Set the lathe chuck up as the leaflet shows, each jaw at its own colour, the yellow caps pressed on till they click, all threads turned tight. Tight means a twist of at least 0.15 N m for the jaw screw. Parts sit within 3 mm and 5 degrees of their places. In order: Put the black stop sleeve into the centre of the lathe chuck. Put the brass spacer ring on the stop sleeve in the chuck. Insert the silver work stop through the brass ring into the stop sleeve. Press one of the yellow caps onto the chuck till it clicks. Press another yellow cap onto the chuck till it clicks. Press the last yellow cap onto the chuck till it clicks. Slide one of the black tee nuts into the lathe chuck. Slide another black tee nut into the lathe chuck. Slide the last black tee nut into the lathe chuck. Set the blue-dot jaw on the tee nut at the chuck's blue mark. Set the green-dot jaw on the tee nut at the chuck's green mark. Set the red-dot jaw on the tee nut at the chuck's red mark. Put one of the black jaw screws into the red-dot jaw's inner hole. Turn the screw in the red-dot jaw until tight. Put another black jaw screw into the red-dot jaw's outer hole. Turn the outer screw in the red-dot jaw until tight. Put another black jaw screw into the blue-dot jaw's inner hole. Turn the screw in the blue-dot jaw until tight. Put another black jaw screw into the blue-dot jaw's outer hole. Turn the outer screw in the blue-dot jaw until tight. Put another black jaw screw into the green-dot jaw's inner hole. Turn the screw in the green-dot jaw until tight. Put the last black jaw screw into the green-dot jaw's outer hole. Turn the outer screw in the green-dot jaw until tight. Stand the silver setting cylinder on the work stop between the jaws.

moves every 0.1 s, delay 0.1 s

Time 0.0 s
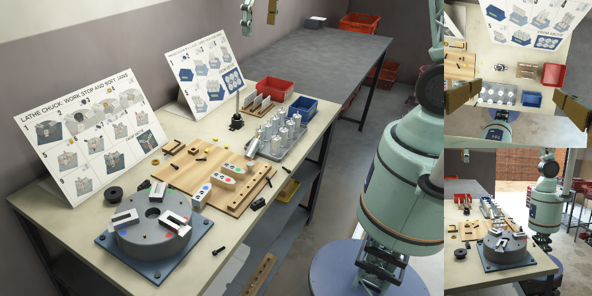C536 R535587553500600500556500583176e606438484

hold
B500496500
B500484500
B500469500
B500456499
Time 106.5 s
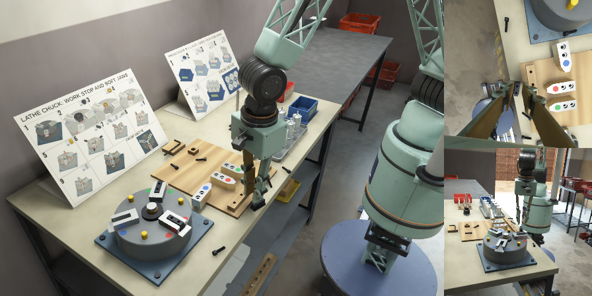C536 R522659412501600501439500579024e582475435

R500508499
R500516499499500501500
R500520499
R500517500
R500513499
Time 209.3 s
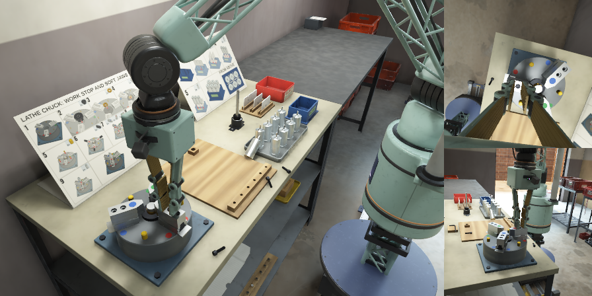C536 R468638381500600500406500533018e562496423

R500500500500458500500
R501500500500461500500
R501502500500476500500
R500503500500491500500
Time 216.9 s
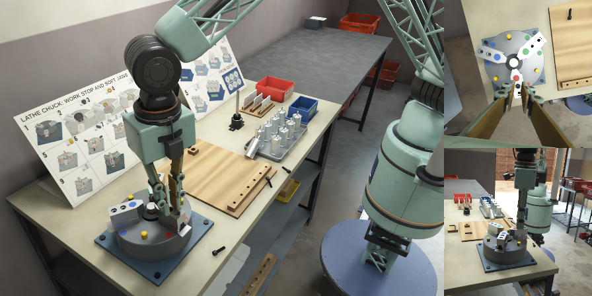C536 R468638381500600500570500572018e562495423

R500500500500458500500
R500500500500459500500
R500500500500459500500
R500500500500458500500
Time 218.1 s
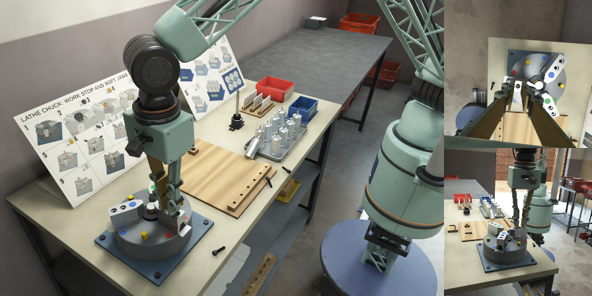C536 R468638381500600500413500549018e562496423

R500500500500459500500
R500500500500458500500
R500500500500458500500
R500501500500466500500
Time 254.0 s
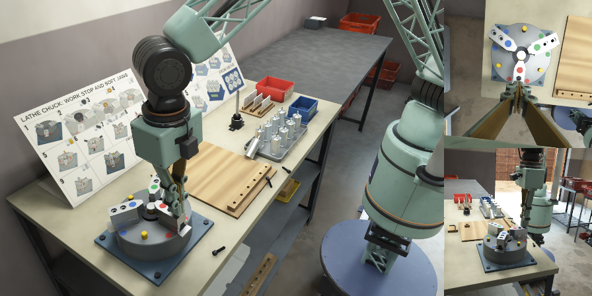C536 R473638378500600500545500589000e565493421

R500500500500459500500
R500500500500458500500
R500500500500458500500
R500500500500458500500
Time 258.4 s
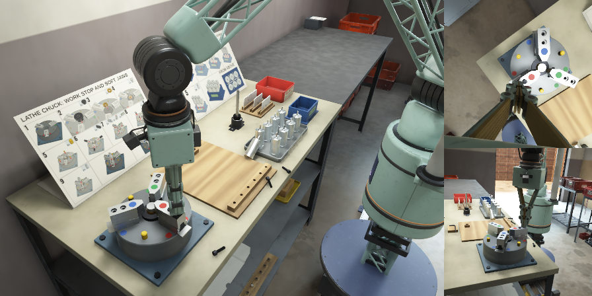C536 R473638378500600500492500600000e565494421

R500505501500543500500
R500505501500544500500
R500505501500544499500
R500505500500543500500
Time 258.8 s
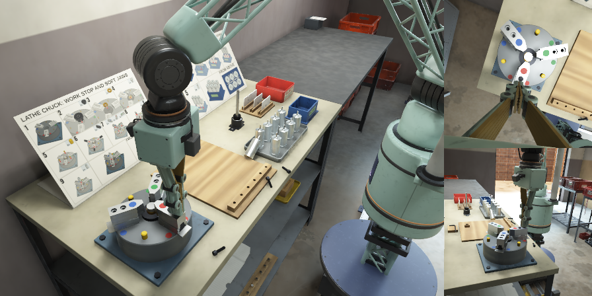C536 R473638378500600500551500586000e565494421

R500505500500543500500
R500505500500543500500
R500505501500543499500
R500505501500543500500
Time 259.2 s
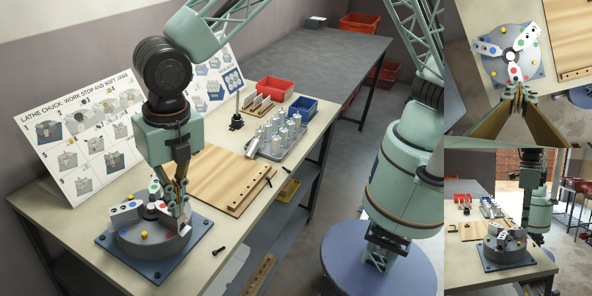C536 R473638378500600500591500541000e565494421

R500505501500543500500
R500505500500543500500
R500505500500543499500
R500505500500543500500
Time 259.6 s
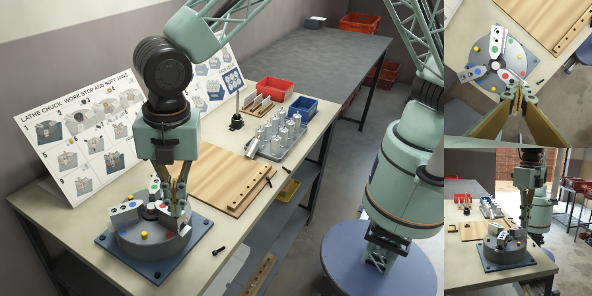C536 R473638378500600500598500481000e565494421

R500505500500536500500
R500505500500520500500
hold
hold
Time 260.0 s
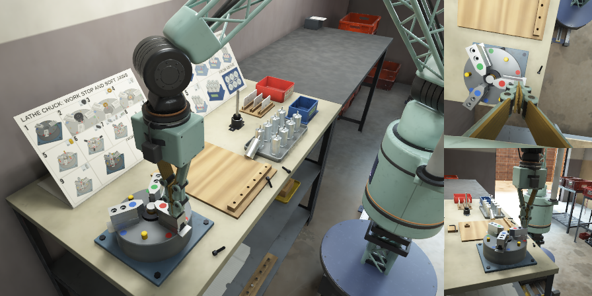C536 R473638378500600500583500444000e565494421

R500502500
R500500500500498500500
R500500500500484500500
R500500500500468500500
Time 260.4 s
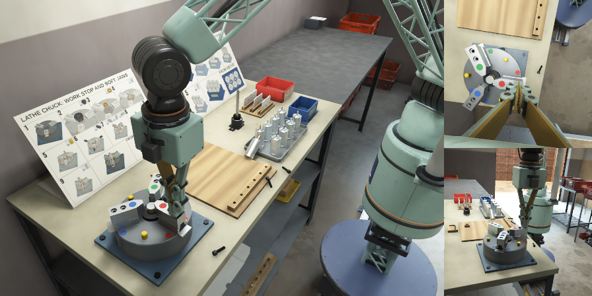C536 R473638378500600500585500447000e565494421

R500500500500460500500
R500500500500458500500
R500500500500458500500
R500500500500458500500
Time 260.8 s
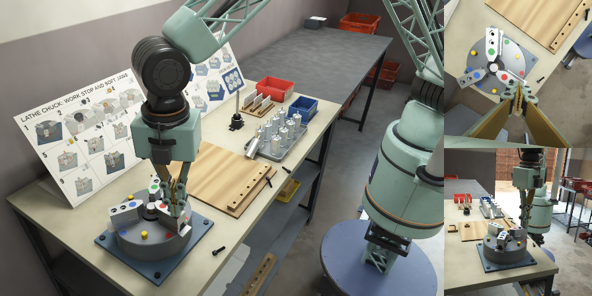C536 R473638378500600500600500503000e565494421

R500500500500458500500
R500500500500458500500
R500500500500458500500
R500500500500458500500
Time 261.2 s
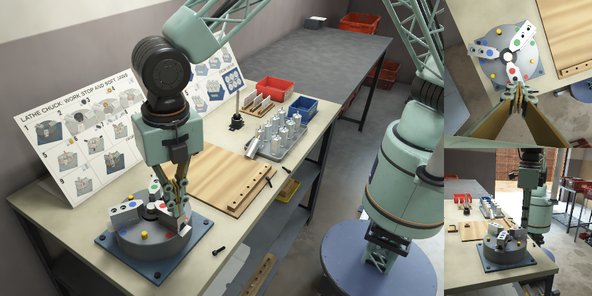C536 R473638378500600500580500560000e565494421

R500500500500458500500
R500500500500458500500
R500500500500458500500
R500500500500458500500
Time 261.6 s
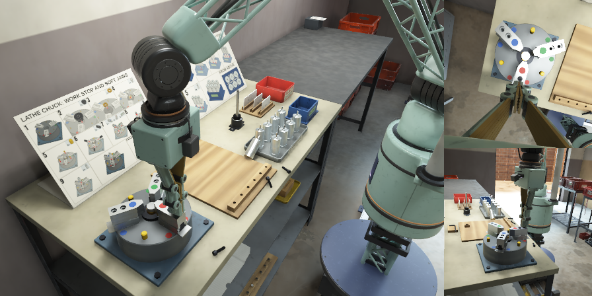C536 R473638378500600500531500595000e565494421

R500500500500459500500
R500500500500459500500
R500500500500458500500
R500500500500458500500
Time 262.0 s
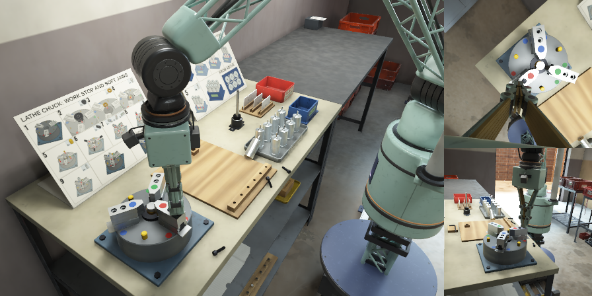C536 R473638378500600500471500596000e565494421

R500500500500458500500
R500500500500458500500
R500500500500458500500
R500500500500458500500
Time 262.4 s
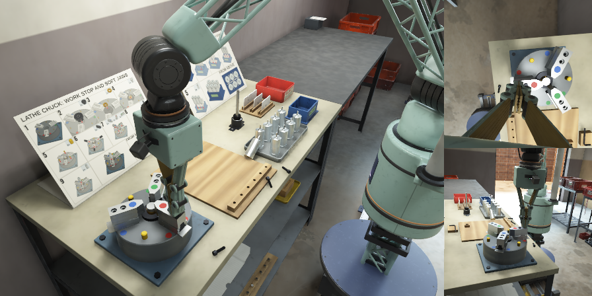C536 R473638378500600500426500567000e565494421

R500500500500459500500
R500500500500458500500
R500501500500458500500
R500501500500458500500
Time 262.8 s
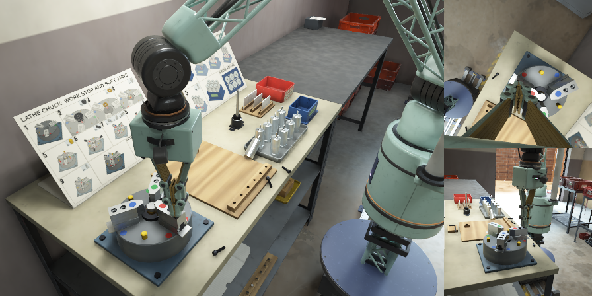C536 R473638378500600500400500504000e565494421

R500500500500458500500
R500500500500458500500
R500500500500458500500
R500500500500459500500
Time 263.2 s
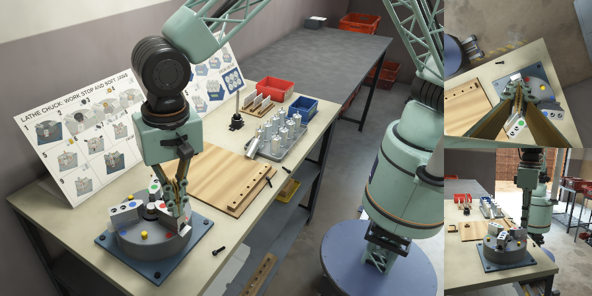C536 R473638378500600500412500452000e565494421

R500500500500459500500
R500500500500458500500
R500500500500458500500
R500501500500463500500
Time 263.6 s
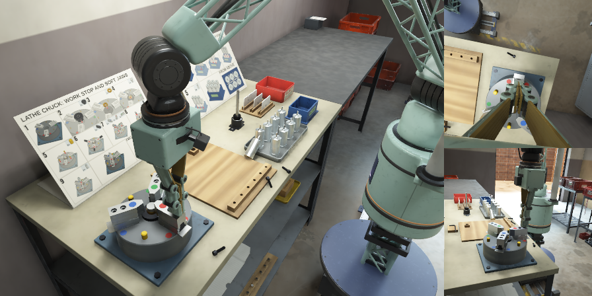C536 R473638378500600500463500407000e565494421

R500503500500478500500
R500505500500498500500
R500505500500520500500
R500505500500536500500
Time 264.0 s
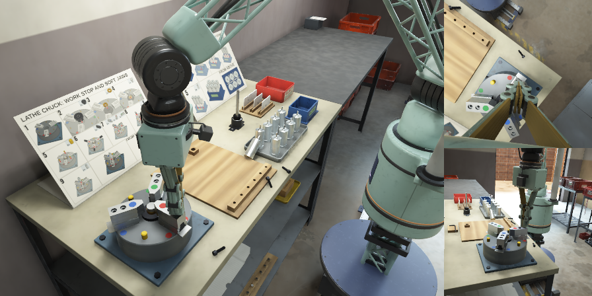C536 R473638378500600500487500401000e565494421

R500505500500543500500
R500505500500544500500
R500505500500543500500
R500505500500543500500
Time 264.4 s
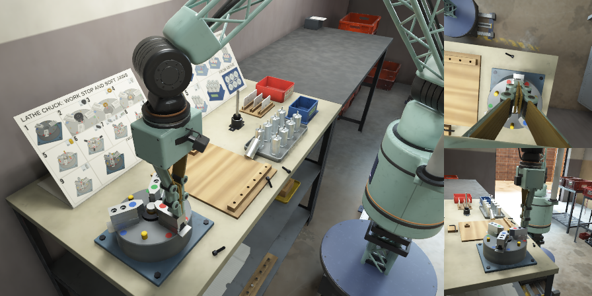C536 R473638378500600500431500427000e565494421

R500505501500543500500
R499505501500543499500
R499505501500543499500
R500505500500544500500
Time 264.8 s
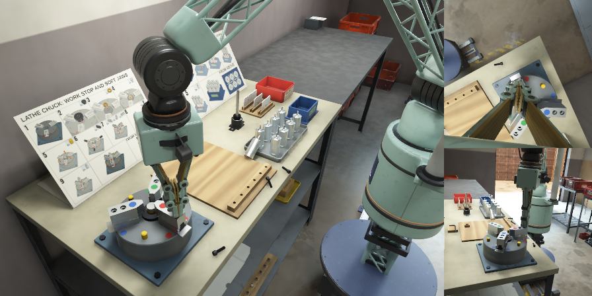C536 R473638378500600500402500480000e565494421

R500505500500544501500
R500505500500543501500
R500505501500543499500
R500505501500543499500
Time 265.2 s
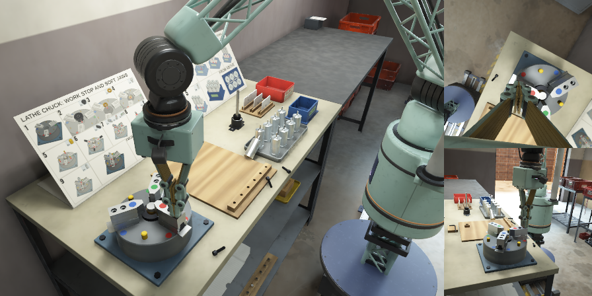C536 R473638378499600500408499540000e565494421

R500505501500543500500
R500505500500543500500
R500505500500543500500
R500505500500543499500
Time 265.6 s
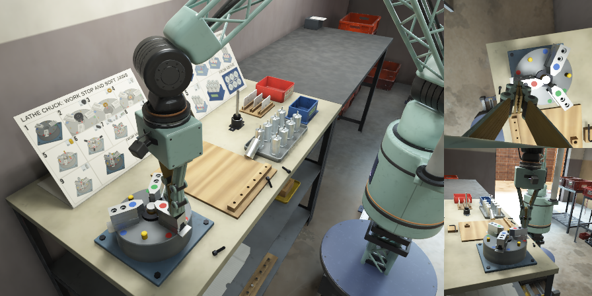C536 R473638378499600500448500586000e565494421

R500505501500544500500
R500505501500543500500
R500505500500543500500
R500505500500543499500
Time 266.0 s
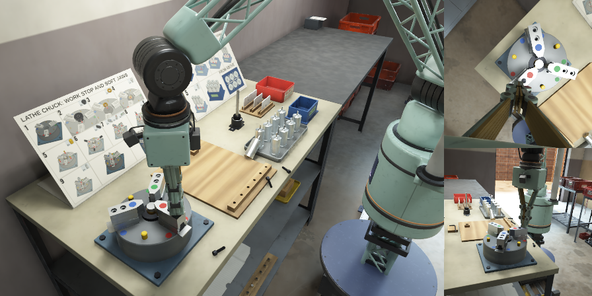C536 R473638378499600500507500600000e565494421

R500505500500543499500
R500505501500544500500
R500505501500544500500
R500505500500543500500
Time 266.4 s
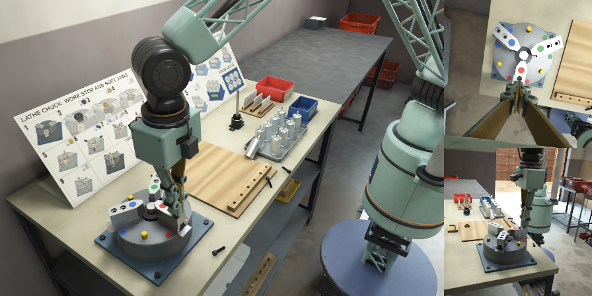C536 R473638378500600500564500577000e565494421

R500505500500543500500
R500505500500543500500
R500505501500543500500
R500505501500543499500
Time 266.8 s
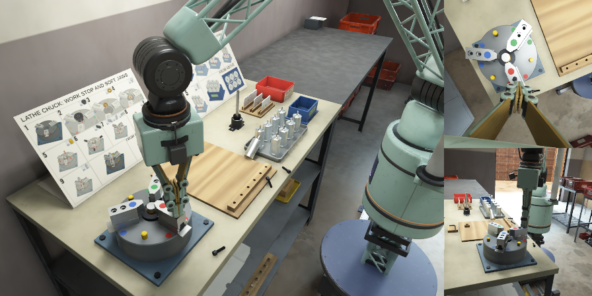C536 R473638378500600500597500526000e565494421

R500505501500543500500
R500505500500543500500
R500505500500543500500
R500505500500536499500
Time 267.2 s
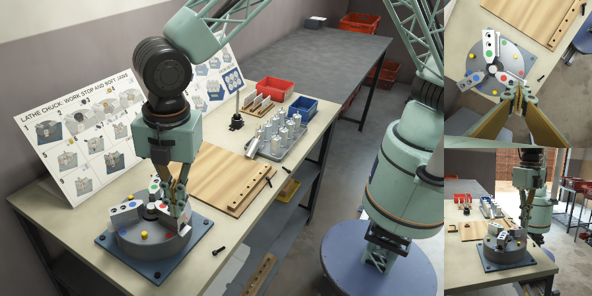C536 R473638378499600500594501466000e565494421

R500505501500520500500
hold
hold
R500503500
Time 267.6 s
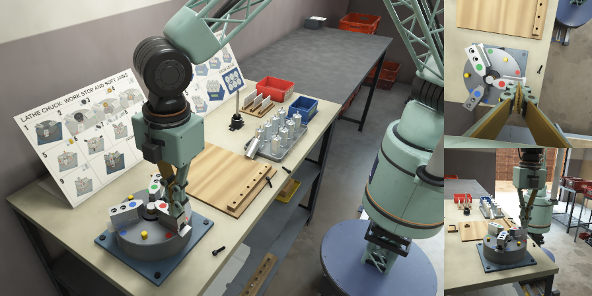C536 R473638378499600500583501444000e565493421

R500501500500498499500
R500500501500484500500
R500500501500468500500
R500500500500460500500
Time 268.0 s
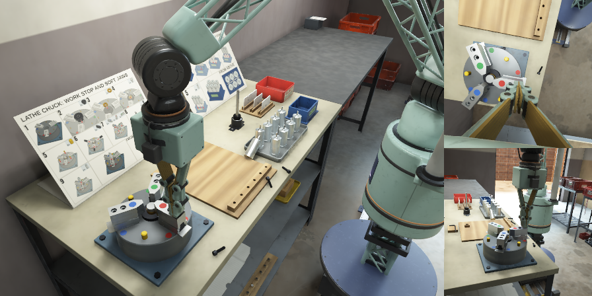C536 R473638378500600500591500458000e565494421

R499500499500459500500
R500500500500458500500
R500500500500458500500
R500500500500458500500
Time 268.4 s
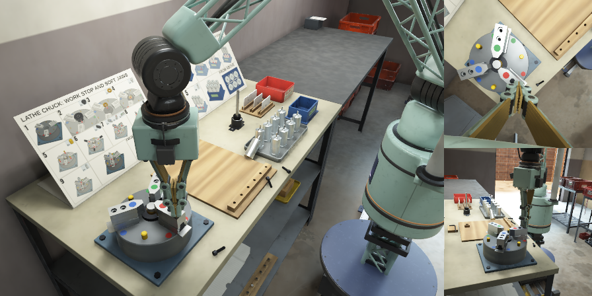C536 R473638378500600500598500518000e565494421

R500500500500458500500
R500501500500458500500
R500500500500458500500
R500500500500458500500
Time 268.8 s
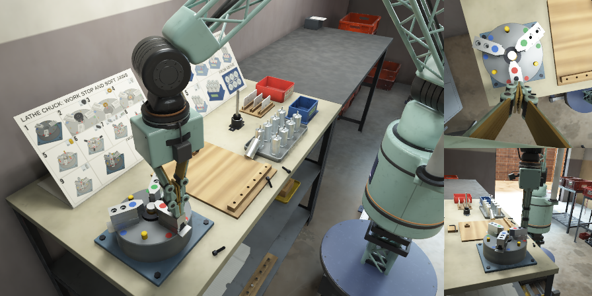C536 R473638378500600500570500571000e565494421

R500500500500459500500
R500500500500459500500
R500500500500458500500
R500500500500458500500
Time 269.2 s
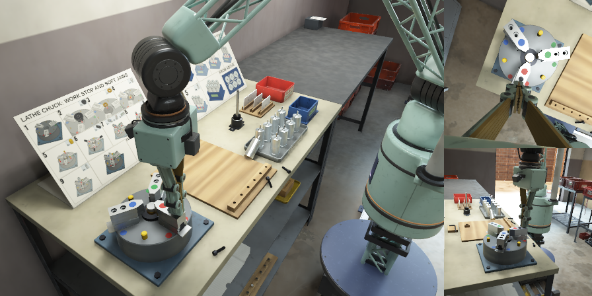C536 R473638378500600500524500597000e565494421

R500500500500458500500
R500501500500458500500
R500501500500458500500
R500500500500458500500
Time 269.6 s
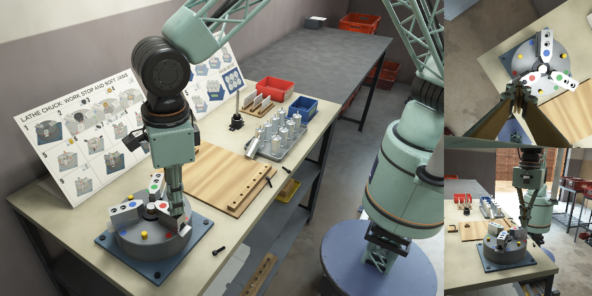C536 R473638378500600500456500590000e565494421

R500500500500459500500
R500500500500458500500
R500500500500458500500
R500500500500458500500
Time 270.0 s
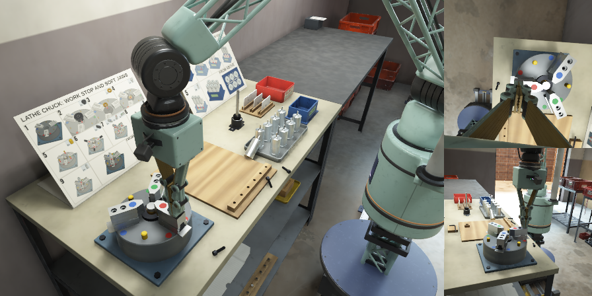C536 R473638378500600500412500548000e565494421

R500500500500459500500
R500500500500458500500
R500500500500458500500
R500500500500458500500
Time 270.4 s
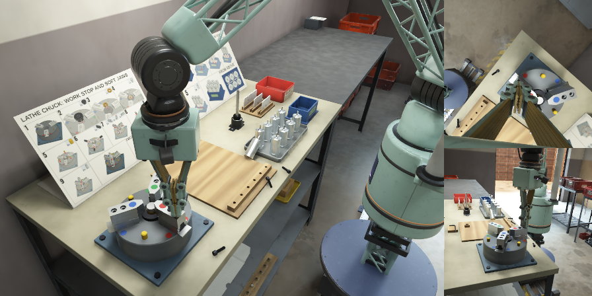C536 R473638378500600500401500488000e565494421

R500500500500459500500
R500500500499458500500
R500500500499458500500
R500500500500458500500
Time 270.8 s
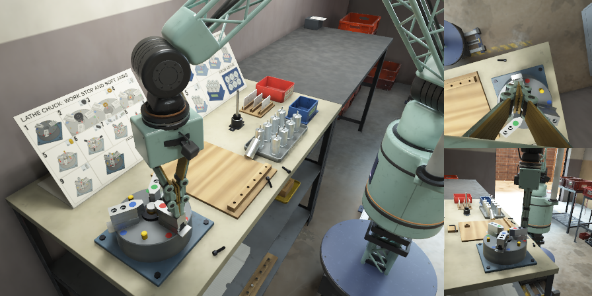C536 R473638378500600500425500433000e565494421

R500500500500458500500
R500500500500458500500
R500501500500464500500
R500503500500479500500
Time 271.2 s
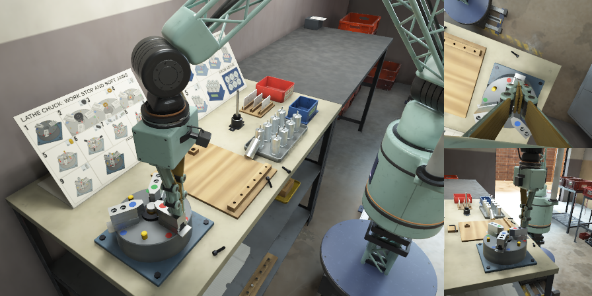C536 R473638378500600500477500403000e565494421

R500505500500498500500
R500505500500520500500
R500505500500535500500
R500505500500542500500
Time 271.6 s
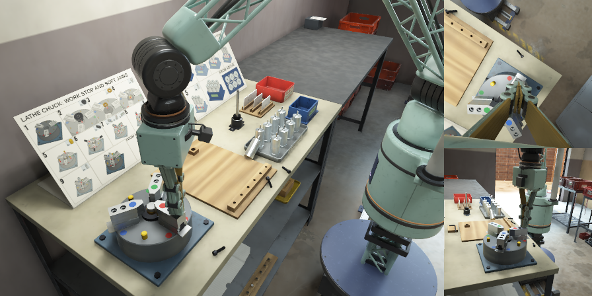C536 R473638378500600500471500404000e565494421

R500505500500543500500
R500505500500543500500
R499505500500543500500
R499505500500543499500
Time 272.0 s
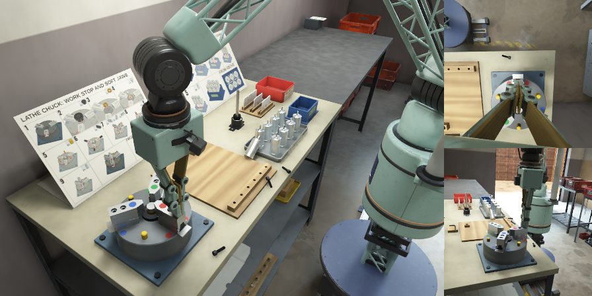C536 R473638378499600500421500438000e565494421

R499505500500542499500
R500505500500542500500
R500505500500543501500
R500505501500543500500
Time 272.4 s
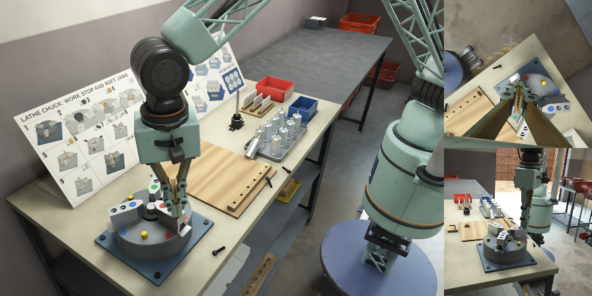C536 R473638378500600500400500494000e565494421

R500505501500542499500
R500505500500542499500
R500505500501543500500
R500505500500543500500
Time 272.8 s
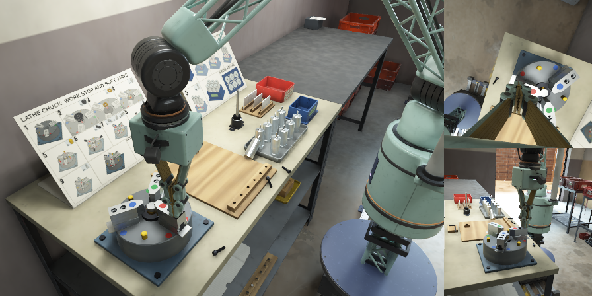C536 R473638378500600500411500545000e565494421

R500505500500543500500
R500505500500543500500
R500505500500543500500
R500505500500536500500
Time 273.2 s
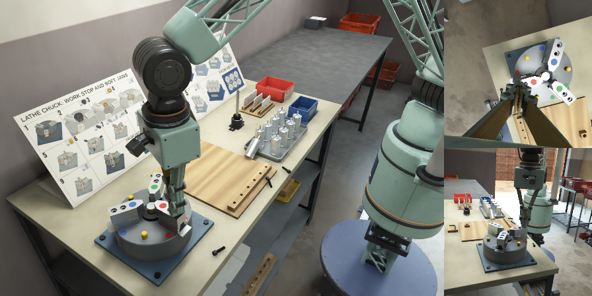C536 R473639378500600500453500588000e565494421

R500505500500521500500
hold
hold
R500502500
